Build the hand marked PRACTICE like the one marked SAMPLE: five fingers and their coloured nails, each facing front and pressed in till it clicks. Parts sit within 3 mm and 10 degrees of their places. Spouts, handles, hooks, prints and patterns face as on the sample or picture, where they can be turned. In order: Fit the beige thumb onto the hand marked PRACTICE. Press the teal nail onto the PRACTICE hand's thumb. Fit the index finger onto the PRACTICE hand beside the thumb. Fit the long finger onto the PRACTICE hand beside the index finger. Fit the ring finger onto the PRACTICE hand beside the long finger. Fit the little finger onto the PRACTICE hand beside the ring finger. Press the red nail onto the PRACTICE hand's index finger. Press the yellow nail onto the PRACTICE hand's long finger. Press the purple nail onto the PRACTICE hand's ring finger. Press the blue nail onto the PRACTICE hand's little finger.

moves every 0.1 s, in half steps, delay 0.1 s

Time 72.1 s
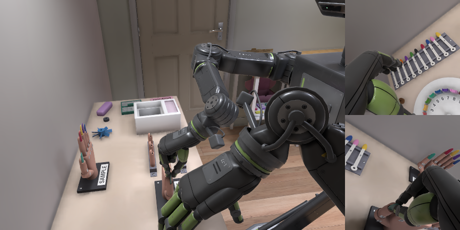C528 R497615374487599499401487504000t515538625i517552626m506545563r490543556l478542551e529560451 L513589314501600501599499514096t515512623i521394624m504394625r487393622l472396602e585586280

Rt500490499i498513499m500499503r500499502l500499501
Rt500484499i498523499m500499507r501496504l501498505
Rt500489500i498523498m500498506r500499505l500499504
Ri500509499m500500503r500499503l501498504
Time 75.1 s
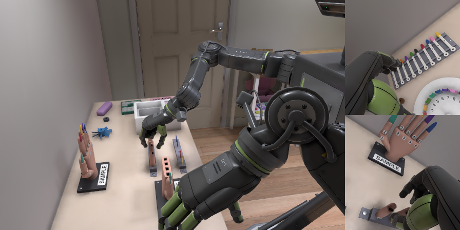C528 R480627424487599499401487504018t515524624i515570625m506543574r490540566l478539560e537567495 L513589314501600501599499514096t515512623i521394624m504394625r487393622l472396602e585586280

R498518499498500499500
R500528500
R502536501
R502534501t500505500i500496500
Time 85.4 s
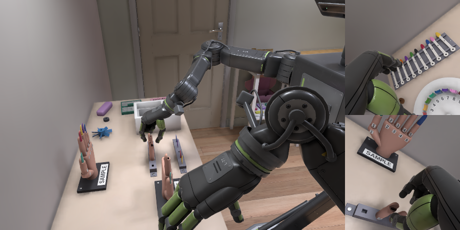C528 R478629433488599498401488504018t515524624i515570626m506543574r490540566l478539560e541569501 L513589314501600501599499514096t515512623i521394624m504394625r487393622l472396602e585586280

R502530501
R502522501500500500500t500504500i500493499
R502510501t500506500i501493500
Rt500506500
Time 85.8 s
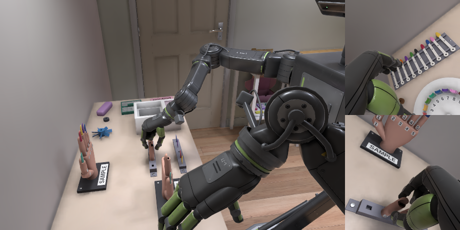C528 R478635433487599499401487503011t515528625i515564626m506543574r490540566l478539560e540571501 L513589314501600501599499514096t515512623i521394624m504394625r487393622l472396602e585586280

Ri501495500
Rt500502499i500497499
Rt500506498i501493498m500500499r500500499l501500499
Rt500510496i501489496m500500497r500500497l501500497
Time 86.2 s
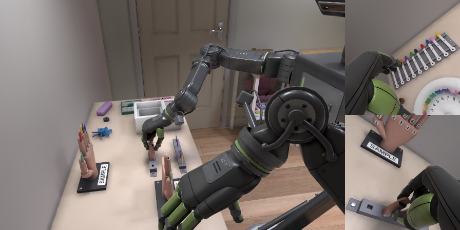C528 R478635433487599499401487503006t515531625i516560626m506543574r490540566l478539560e540571501 L513589314501600501599499514096t515512623i521394624m504394625r487393622l472396602e585586280

Rt501512496i502488496
Rt501512497i502487496m500500497r500500497
R502494501i502488496m500500497r500500497l501501497
R502480501m500500497
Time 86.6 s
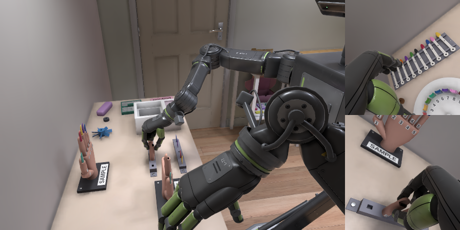C528 R478635433487599499401487503005t515531624i516559625m506543571r490540563l479539557e540571501 L513589314501600501599499514096t515512623i521394624m504394625r487393622l472396602e585586280

R502460501t502513496m500500497r500500497
R502434501m500500497r500500497l500500498
R502416501
R504408493m500500497r500501497l500500498
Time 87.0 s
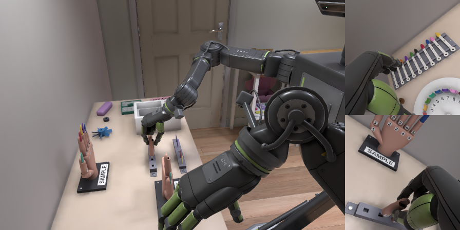C528 R478625433487599498401487503005t515531624i516559625m506544567r490540559l479540554e541565502 L513589314501600501599499514096t515512623i521394624m504394625r487393622l472396602e585586280

R509410482
R519432453m500500497l500501498
R530456427e475466446
R535470414m500501498r500501499
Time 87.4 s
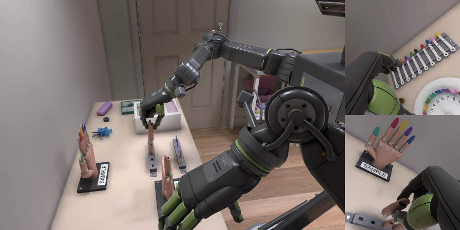C528 R481608425487599498401487503005t515531624i516559625m507544564r490541557l479541552e539557495 L513589314501600501599499514096t515512623i521394624m504394625r487393622l472396602e585586280

R536474410
R536476410
R536478412r499502499l500501500
R535478414
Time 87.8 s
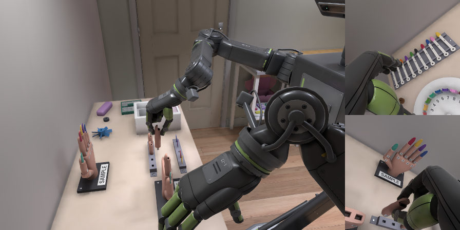C528 R489603405487599499401487503006t515531624i516559625m507545563r490541556l478541551e533553479 L513589314501600501599499514096t515512623i521394624m504394625r487393622l472396602e585586280

R534484420
R525500438
R516516463
R510516486
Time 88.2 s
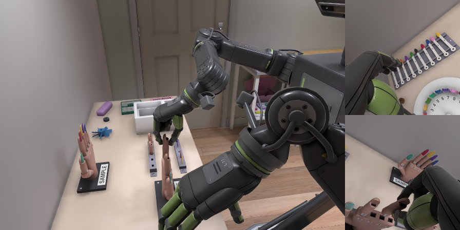C528 R495602389487599499401487503006t515531624i516559625m507545563r490543556l478542551e531552466 L513589313501600501599499514096t515512623i521394624m504394625r487393622l472396602e585586280

hold
hold
hold
R499498502
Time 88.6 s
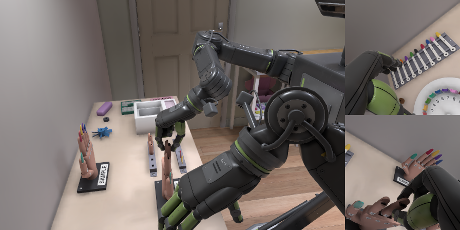C528 R495604388487599499401487503006t515531624i516559625m507545563r490543556l478542551e531552465 L513589314501600501599499514096t515512623i521394624m504394625r487393622l472396602e585586280

R498502501
R498506501501500498500
R498508501
R499508502
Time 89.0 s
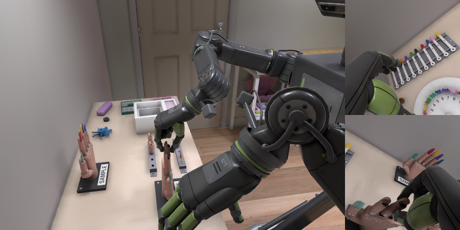C528 R495605388488599499401488503006t515531624i516559625m507545563r490543556l478542551e530553465 L513589314501600501599499514096t515512623i521394624m504394625r487393622l472396602e585586280

R501506502
R503506503
R503508503
R501508502
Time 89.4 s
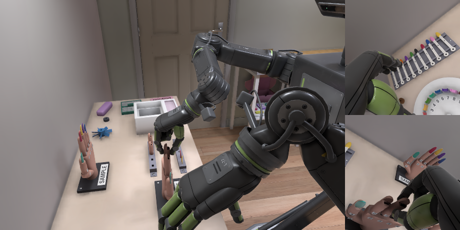C528 R495607388488599499401488503006t515531624i516559625m507545563r490543556l478542551e530554465 L513589314501600501599499514096t515512623i521394624m504394625r487393622l472396602e585586280

R501506502
R501506502
R501504502
hold
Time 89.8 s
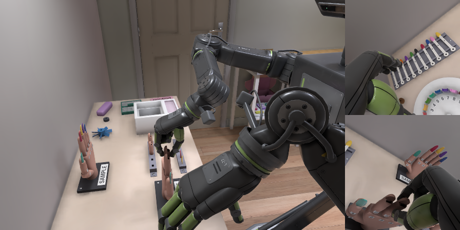C528 R494609388488599499401488503005t515532624i516559625m507545563r490543556l478542551e530555465 L513589314501600501599499514096t515512623i521394624m504394625r487393622l472396602e585586280

hold
R503504503t502515495i502486495
R506506502t503525491i504477490m500500501r500500501
R505508503t504530487i506471486
R505510503t504530487i506470485
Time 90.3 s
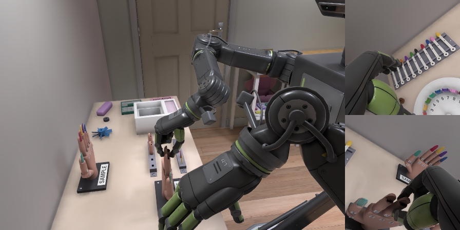C528 R495609388487599499401487503004t515533624i516559626m507545564r490543556l478542551e530555465 L513589314501600501599499514096t515512623i521394624m504394625r487393622l472396602e585586280

R505512503m500500499r500500499
R505514503
R505518503
R505520503501500498500
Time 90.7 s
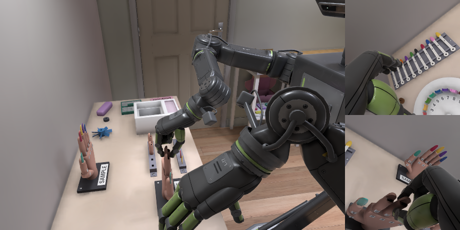C528 R495609388487599498401487503004t515534624i516560625m507545563r490543556l478542551e530555465 L513589314501600501599499514096t515512623i521394624m504394625r487393622l472396602e585586280

R505522503
R505524503
R505528503
R505530503
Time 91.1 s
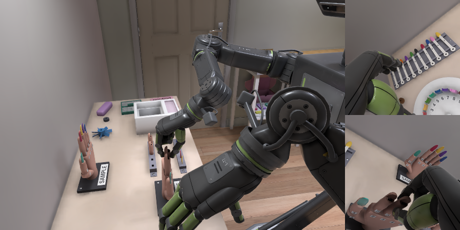C528 R495610388486599498401486503003t515534623i516560625m507545563r490543556l478542551e530556465 L513589314501600501599499514096t515512623i521394624m504394625r487393622l472396602e585586280

hold
hold
R505522503
R505516503
R505510503
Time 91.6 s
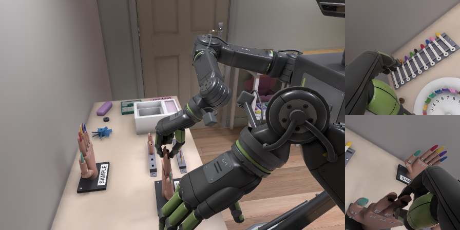C528 R495610388486599498401486503003t515536623i515561626m507545563r490543556l478542551e530556465 L513589314501600501599499514096t515512623i521394624m504394625r487393622l472396602e585586280

R503506503
R503500503
R503496503
hold
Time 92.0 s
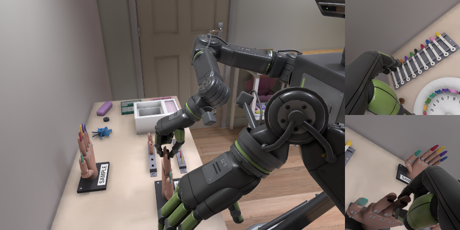C528 R495609388488599499401488503003t516535623i515561626m507545563r490543556l478542551e530555465 L513589313501600501599499514096t515512623i521394624m504394625r487393622l472396602e585586280

hold
Rt502521492i504475490
R501498502t500507498i501491498
R499498502t500499500i499501500
R498494499t499497500i495503500
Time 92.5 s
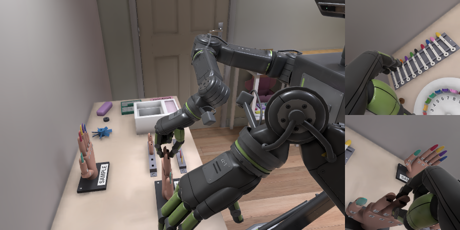C528 R495609389488599499401488503004t517534624i518561626m507545563r490543556l478542551e530555465 L513589314501600501599499514096t515512623i521394624m504394625r487393622l472396602e585586280

R498472499t499496499i498505499
R498448506t499491500i499509499m500499505r500500503l501498503
R493448533t499492500i499506499m500499504r500499504l500499503
R485464564t500495501m500499508r500498507l501498505
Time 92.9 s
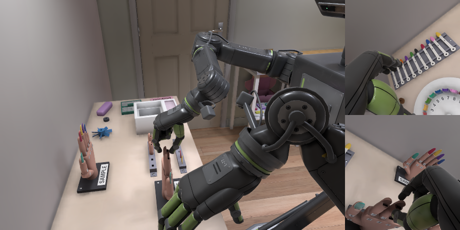C528 R494602389488599499401488503014t515527623i515568625m507544565r490542557l478541552e531551468 L513589313501600501599499514096t515512623i521394624m504394625r487393622l472396602e585586280

R477494585t500499501m500500506r500499504l500499503
R475520595m500500503r500501504
R474534599m500500502r500500502l500500502
R474532599m500500502r500500502
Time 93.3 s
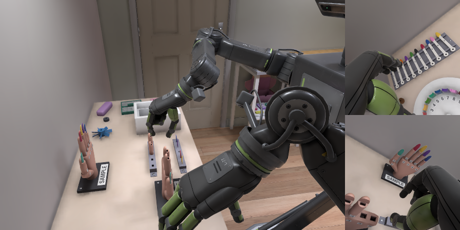C528 R489603408488599498401488503018t515524625i515570625m507543571r490542563l478540556e535554486 L513589314501600501599499514096t515512623i521394624m504394625r487393622l472396602e585586280

R474532599
R474532597m499500502r500500501l500500502
R474534597m499500502r500499501
R476536597l501500501
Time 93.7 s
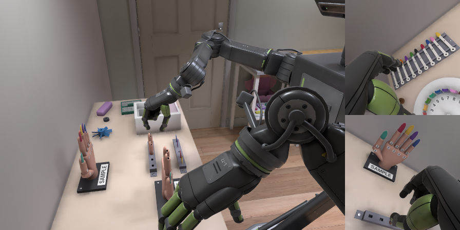C528 R482610429488599499401488503017t515524625i515570625m506543573r490541565l478540558e543560502 L513589314501600501599499514096t515512623i521394624m504394625r487393622l472396602e585586280

R475540595499500502500i500499500r500499501l501500501e541522556
R477548585
R484552560
R493550533
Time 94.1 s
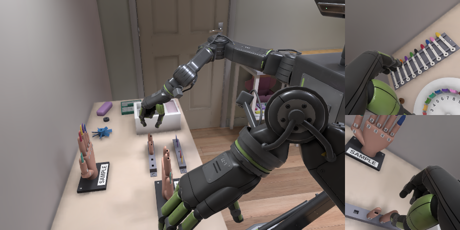C528 R477621448487599498401488503017t515524625i515570625m506543574r490540566l479540560e550566512 L513589314501600501599499514096t515512623i521394624m504394625r487393622l472396602e585586280

R499530512
R501510502
hold
hold
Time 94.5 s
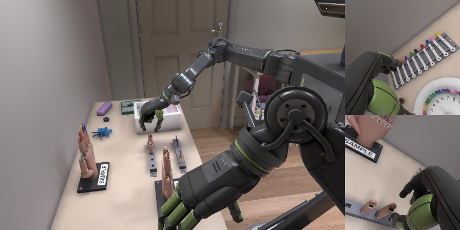C528 R476626451487599498401487503017t515524625i515570625m506543574r490540566l479540560e550568513 L513589314501600501599499514096t515512623i521394624m504394625r487393622l472396602e585586280

hold
hold
R501496498
hold
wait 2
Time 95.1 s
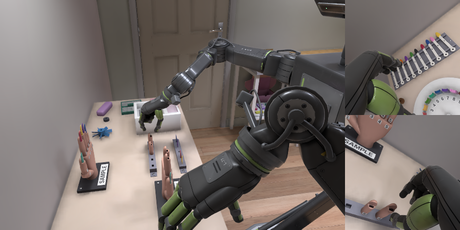C528 R476626450487599498401487503017t515524625i515570625m506543574r490540566l479540560e550568513 L513589314501600501599499514096t515512623i521394624m504394625r487393622l472396602e585586280

R500512500
R500526500
R500536500
R501536498t500506500i500495500
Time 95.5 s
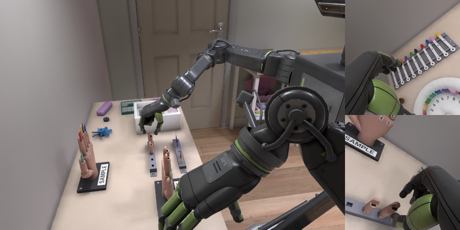C528 R476631450487599498401487503017t515524625i515570625m506543574r490540566l479540560e549570512 L513589314501600501599499514096t515512623i521394624m504394625r487393622l472396602e585586280

R502532501
R502522501i500495500
R504510501t500505500i501495500
Rt500505500i501495500
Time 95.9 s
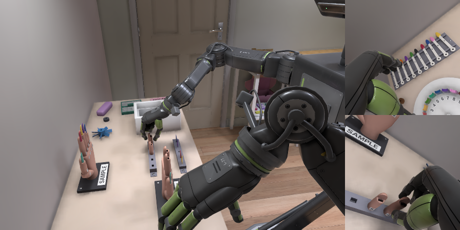C528 R476637450487599498401487503009t515531625i515565625m506543574r490540566l479540560e549572512 L513589314501600501599499514096t515512623i521394624m504394625r487393622l472396602e585586280

R502498501t500505500i501495500
Rt500505500i500497500
Rt500504499i500496499
Rt501508497i501492497m500500498r500500498l500500498
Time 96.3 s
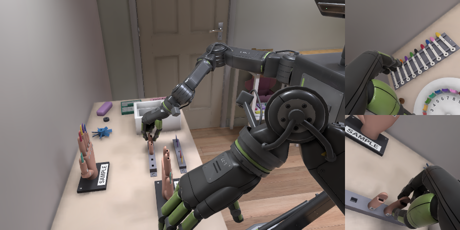C528 R476637450487599498401487503004t515534625i516563626m506543574r490540566l479540560e549572512 L513589314501600501599499514096t515512623i521394624m504394625r487393622l472396602e585586280

Rt501511496i502488496m501500497r500500497
Rl501500497
R502494501t501512496m500500497r500500497
R502476501m500500497r500500497l501501498
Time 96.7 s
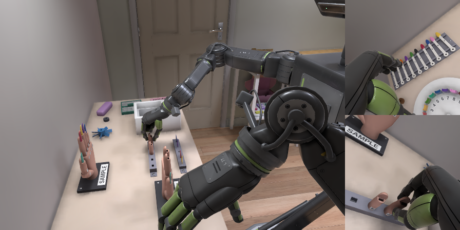C528 R476637450487599498401487503003t515534624i516561625m507543571r490540563l479540557e549572512 L513589314501600501599499514096t515512623i521394624m504394625r487393622l472396602e585586280

R502452501i501489496m500500497l500500498
R500424500m500500497r500500497l500500498
R503408497e506456502
R513412468i501489497m500500497r500501497l500501498
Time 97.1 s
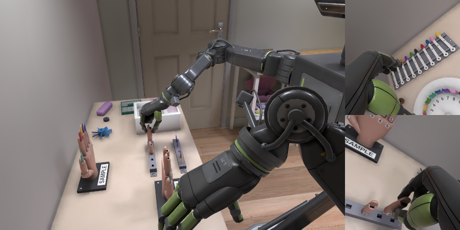C528 R476622450487599498401487503003t515534624i516561625m507543568r490540560l479540554e550566513 L513589314501600501599499514096t515512623i521394624m504394625r487393622l472396602e585586280

R523428436
R529450415m500500497r500501498l500501498
R532466403
R535472400
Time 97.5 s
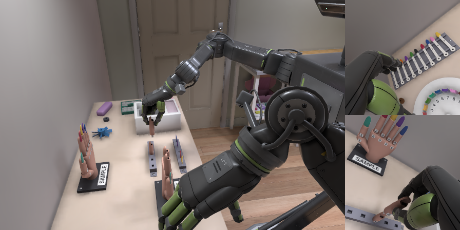C528 R481611433487599498401487503003t515534624i515561625m507543565r490541557l478541552e544560503 L513589314501600501599499514096t515512623i521394624m504394625r487393622l472396602e585586280

R536474402m500501498r499501499l500501499
R535474402
R535472402
R535472402m500501500r500502499l500500499
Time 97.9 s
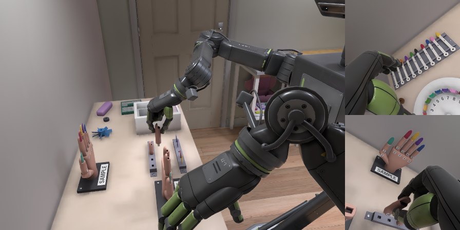C528 R489605411487599498401487503004t515534624i515561625m507544563r490542557l478542551e535555486 L513589314501600501599499514096t515512623i521394624m504394625r487393622l472396602e585586280

R534478405e478476413
R527498429
R518514455
R509514482
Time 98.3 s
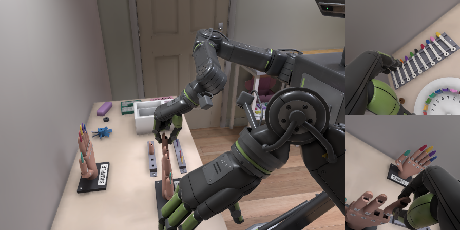C528 R494604394487599499401487503004t515534624i515561625m507545563r490543556l478542551e531552471 L513589313501600501599499514096t515512623i521394624m504394625r487393622l472396602e585586280

hold
hold
R501498502
hold
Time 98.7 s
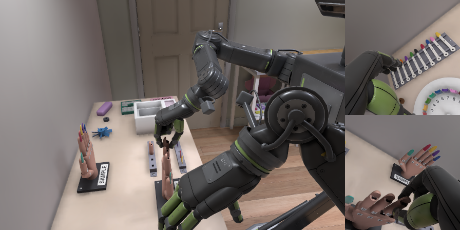C528 R495605394487599498401487503004t515534624i515561625m507545563r490543556l478542551e531553470 L513589314501600501599499514096t515512623i521394624m504394625r487393622l472396602e585586280

R500502500
R498506499
R498508501
R499508502
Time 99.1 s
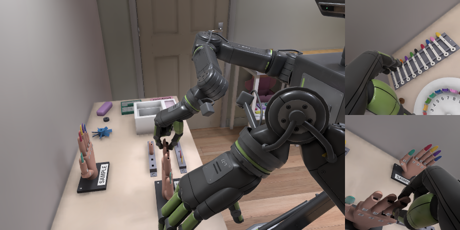C528 R494606393487599498401487503004t515534624i515561625m507545563r490543556l478542551e531553470 L513589313501600501599499514096t515512623i521394624m504394625r487393622l472396602e585586280

R501508502
R503506503
R503506503
R501508502
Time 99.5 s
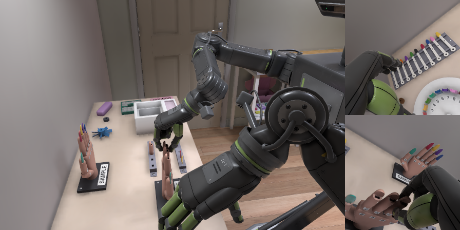C528 R494609393487599498401487503004t515534624i515561625m507545563r490543556l478542551e531555470 L513589314501600501599499514096t515512623i521394624m504394625r487393622l472396602e585586280

R502508501
R502506501
R501504502
hold
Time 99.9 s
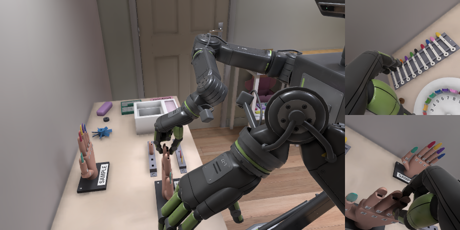C528 R494610393487599498401487503004t515534624i515561625m507545563r490543556l478542551e530556470 L513589314501600501599499514096t515512623i521394624m504394625r487393622l472396602e585586280

hold
R503502503
R503506503t502518494i503481493m500500501r500500501l501500501
R505510503t503528488i505471487
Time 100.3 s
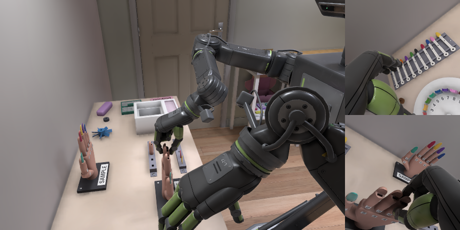C528 R494610393487599498401487503004t515535624i515561625m507545563r490543556l478542551e530556470 L513589314501600501599499514096t515512623i521394624m504394625r487393622l472396602e585586280

R507512504t504529487i506470486
R505514503r500500499
R505516503m500500499l500500499
R505520503
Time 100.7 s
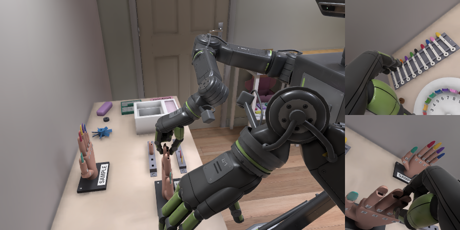C528 R495611393486599498401486503002t515536624i515562625m507545564r490543556l478542551e530556470 L513589314501600501599499514096t515512623i521394624m504394625r487393622l472396602e585586280

R505522503
R505524505
R505526503t504526489
Rt504527488
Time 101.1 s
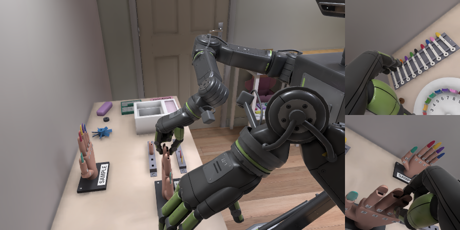C528 R494611393486599498401486503002t514537623i515562625m507545563r490543556l478542551e530556470 L513589314501600501599499514096t515512623i521394624m504394625r487393622l472396602e585586280

hold
hold
R505520503
R505516503
R505510503
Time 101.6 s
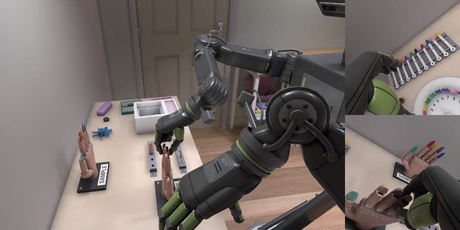C528 R494611393486599498401486503002t514537623i515562625m507545563r490543556l478542551e530556470 L513589314501600501599499514096t515512623i521394624m504394625r487393622l472396602e585586280

R505506503
R503500503
R503496503
hold
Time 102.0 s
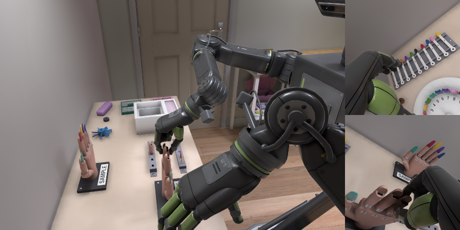C528 R494611393487599498401487503002t515537623i515562625m507545563r490543556l478542551e530556470 L513589313501600501599499514096t515512623i521394624m504394625r487393622l472396602e585586280

hold
Rt502515495i503484495
R501498502t499500500i500499500
R499498502t500498500i500502500
R499494502t500496500i499504500
R499472502t500490500i499508500m500500502r500499502l500499501
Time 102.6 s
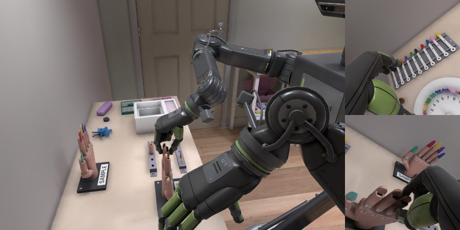C528 R494611393487599498401487503006t514534624i515564626m507545563r490543556l478542551e530556470 L513589314501600501599499514096t515512623i521394624m504394625r487393622l472396602e585586280

R496448507t501489500i500508499m500497504r500497503l501498505
R490452530t500493500i500503499m500499506r500498506l500499504
R482474559i500499500m500500506r500499504l501498504
R477506579m499500506l500499504
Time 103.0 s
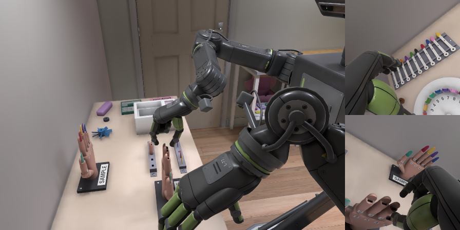C528 R492602397487599499401487503018t515524624i515571625m507543567r490541560l478540555e533552476 L513589313501600501599499514096t515512623i521394624m504394625r487393622l472396602e585586280

R472532590m499500506r500500502l501499504
R471544592m500499503r500500502
R471546592m500500502r500500502
R471546592m500501501r500500502l500500501
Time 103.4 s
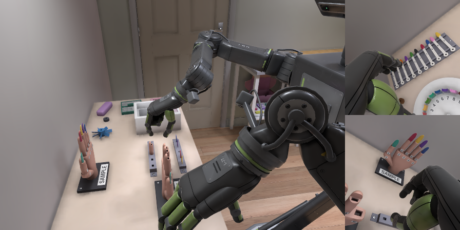C528 R486609417487599498401487503017t515524624i515570626m506543573r490541563l479539559e538558493 L513589314501600501599499514096t515512623i521394624m504394625r487393622l472396602e585586280

R472546590r500500502
R473552586r500500502
R475558578
R484560554
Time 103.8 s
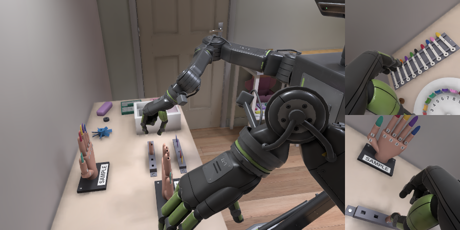C528 R479621436488599498401488503017t515524624i515570626m506544574r490541565l478539559e544566506 L513589314501600501599499514096t515512623i521394624m504394625r487393622l472396602e585586280

R492552529e506522510
R499530510e501506502
R501508502
hold
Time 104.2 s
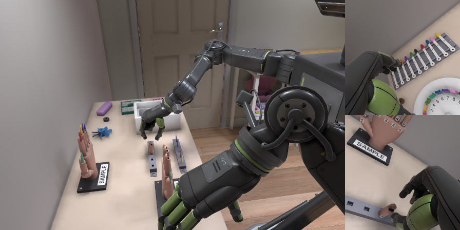C528 R477631442487599498401487503017t515524624i515570626m506544574r490541565l478539559e545568507 L513589314501600501599499514096t515512623i521394624m504394625r487393622l472396602e585586280

hold
R500512500
R498526499
R500534500
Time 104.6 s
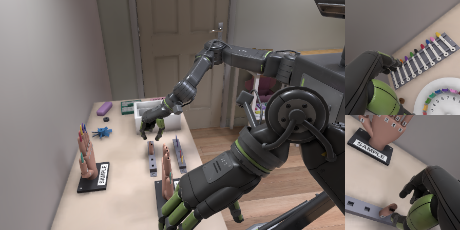C528 R477631441487599498401487503017t515524624i515570626m506544574r490541565l478539559e545569507 L513589314501600501599499514096t515512623i521394624m504394625r487393622l472396602e585586280

R502536501t500504501i500494500
R501530502
R501522502i500493500
R502510501t501505500i501493500
